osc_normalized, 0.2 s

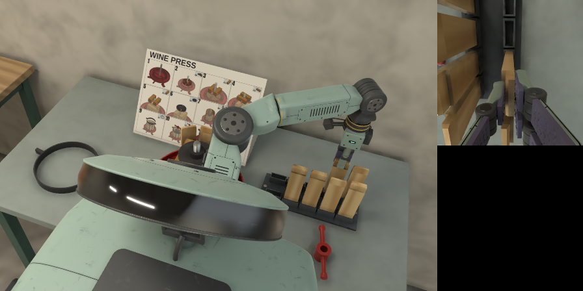R 773 -247 175, 0 0 -100, 100 -1 0, 8. Base. Camera -132 -113 1068, 67 18 -72, 32 -95 6

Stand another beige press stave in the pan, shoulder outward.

[0.000, 0.000, 0.073, 0.000, 0.000, 0.000, 1.00, 0.000, 0.000, 0.000]
